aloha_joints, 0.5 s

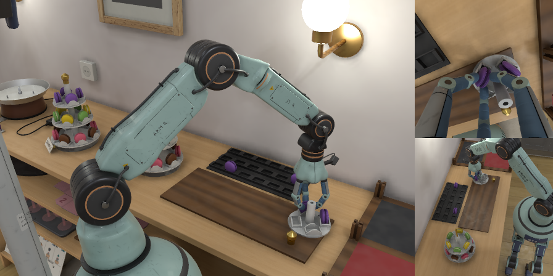R joints 120 48 87 5 51 108, -324 -485 903, -4 5 -100, -61 79 6, 23, tips 0 -19 147, 18 10 146, -17 10 147. Torso joints 263. Base. Camera -681 469 1656, 53 -70 -48, -80 -59 -1
[2.098, 0.839, 1.517, 0.091, 0.886, 1.893, 0.16, 0.000, -0.019, 0.147, 0.018, 0.010, 0.146, -0.017, 0.010, 0.147, 0.263, 0.000, 0.000, 0.000]

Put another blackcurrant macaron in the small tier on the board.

[2.098, 0.840, 1.518, 0.092, 0.882, 1.892, 0.18, 0.000, -0.021, 0.147, 0.020, 0.011, 0.146, -0.019, 0.012, 0.147, 0.263, 0.000, 0.000, 0.000]
